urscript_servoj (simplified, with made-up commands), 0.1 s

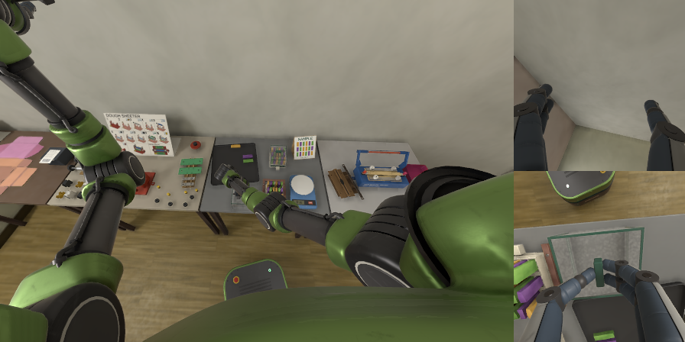R joints -28 31 42 -29 -101 -45, 542 -39 103, 0 0 -100, 27 96 0, 7, tips 0 -13 145, 12 11 146, -12 12 146. L joints 11 63 114 -4 -110 -7, 715 347 965, 94 17 28, 26 16 -95, 126, tips 0 75 145, 12 -74 147, -12 -74 147. Torso joints 827. Base. Head -14 57. Camera 104 -15 1019, 53 -13 -84, -24 -97 0
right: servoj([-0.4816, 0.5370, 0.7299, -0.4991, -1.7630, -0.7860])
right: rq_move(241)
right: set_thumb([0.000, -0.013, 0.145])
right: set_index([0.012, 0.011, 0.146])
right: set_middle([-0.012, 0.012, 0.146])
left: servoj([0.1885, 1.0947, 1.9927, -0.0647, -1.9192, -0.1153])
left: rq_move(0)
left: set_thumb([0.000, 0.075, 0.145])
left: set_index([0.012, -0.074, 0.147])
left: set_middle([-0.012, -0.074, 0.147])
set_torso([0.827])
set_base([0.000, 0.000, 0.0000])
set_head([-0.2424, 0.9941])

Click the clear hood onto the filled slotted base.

right: rq_move(255)
right: set_thumb([0.000, 0.001, 0.138])
right: set_index([0.012, 0.001, 0.142])
right: set_middle([-0.012, 0.001, 0.141])
set_head([-0.2397, 0.9936])
